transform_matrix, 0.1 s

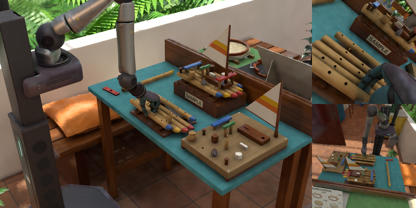R 382 -219 58, 1 2 -100, 100 1 1, 20, tips 15 29 125, 24 63 125, 6 64 124, -10 43 56, -22 42 51. Base. Camera -476 -1471 986, 50 70 -50, 80 -59 -3
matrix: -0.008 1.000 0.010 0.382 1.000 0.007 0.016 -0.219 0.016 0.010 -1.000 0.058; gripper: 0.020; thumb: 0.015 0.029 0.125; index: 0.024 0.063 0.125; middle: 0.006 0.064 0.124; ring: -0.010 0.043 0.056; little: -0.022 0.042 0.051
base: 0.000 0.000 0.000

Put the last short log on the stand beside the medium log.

matrix: -0.009 1.000 0.007 0.382 1.000 0.008 0.015 -0.218 0.015 0.007 -1.000 0.058; gripper: 0.024; thumb: 0.015 0.026 0.124; index: 0.024 0.067 0.125; middle: 0.006 0.067 0.124; ring: -0.011 0.042 0.056
